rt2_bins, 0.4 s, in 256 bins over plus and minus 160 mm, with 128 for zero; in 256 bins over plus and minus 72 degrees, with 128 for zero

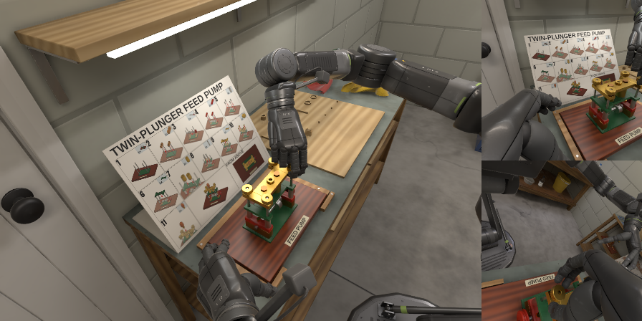R 478 -122 167, 0 0 -100, -42 91 0, 28, tips 15 25 125, 24 68 125, 6 68 125, -10 40 66, -21 39 59. L 519 138 152, -13 -60 -79, -89 43 -18, 96, tips 15 12 123, 21 -106 124, 4 -106 125, -13 -107 122, -28 -104 102. Base. Camera 426 362 610, 26 -71 -65, -96 -28 -8

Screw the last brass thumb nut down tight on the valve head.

0 128 128 128 128 128 128 200 129 131 128 128 126 128 129 127 128 128 128 128 128 128 128 128 128 128 128 128 128 0 128 128 128 128 128 128 128 128 128 128 128 128 128 128 128 128 128 128
